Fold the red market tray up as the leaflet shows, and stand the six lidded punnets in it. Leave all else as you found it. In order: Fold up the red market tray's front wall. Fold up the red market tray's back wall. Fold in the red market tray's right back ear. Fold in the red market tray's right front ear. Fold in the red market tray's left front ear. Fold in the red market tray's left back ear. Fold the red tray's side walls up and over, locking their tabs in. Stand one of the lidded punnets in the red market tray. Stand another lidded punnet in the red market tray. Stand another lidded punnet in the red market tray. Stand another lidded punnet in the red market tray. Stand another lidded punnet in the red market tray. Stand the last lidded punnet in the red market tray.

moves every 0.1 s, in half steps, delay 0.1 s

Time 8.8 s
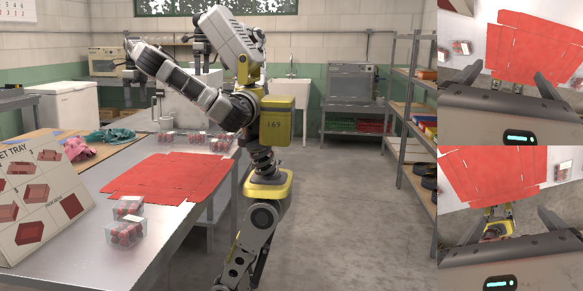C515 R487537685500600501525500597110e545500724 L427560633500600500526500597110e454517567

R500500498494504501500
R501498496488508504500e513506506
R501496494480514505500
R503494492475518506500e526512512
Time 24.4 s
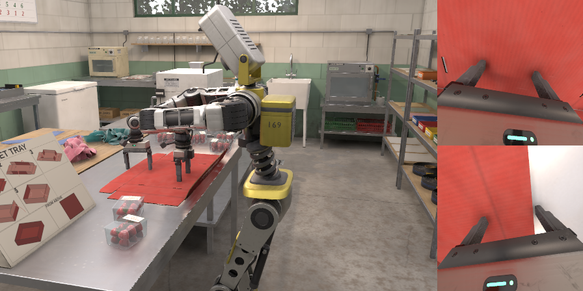C515 R415643688506600498404506526101e477565708 L467644662500600500526500597100e447568596

R516504496
R516498496499500494497
R516492496
R515486494
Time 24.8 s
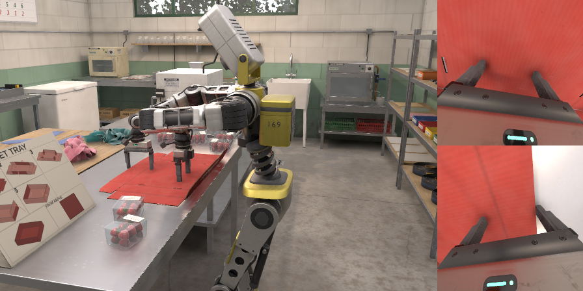C515 R416642688504600499404504526102e478563710 L467644662501600500526500597100e447568596

R517484493
R519480493 L492530499
R520482495
R502496500
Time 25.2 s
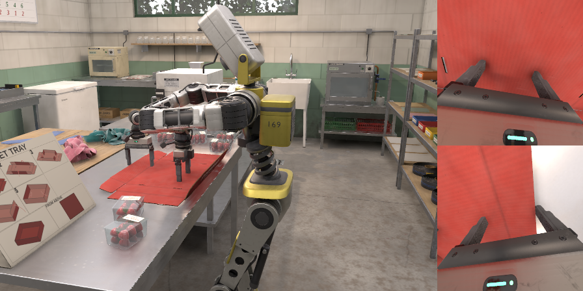C515 R417637688504600499404504526102e479559712 L467644662501600500526500597100e447568596

R484512504
R479526505
R480532505 L492530499500500500500
R490530503
